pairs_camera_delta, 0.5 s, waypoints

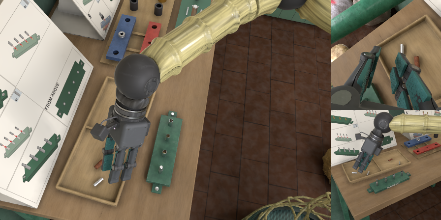R -110 131 702, -24 84 48, -50 -53 68, 30. Camera 755, 9 -50 -86

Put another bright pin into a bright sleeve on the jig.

position x=-38 y=+17 z=+8 rotation rx=-0.5 ry=-34.0 rz=+10.2
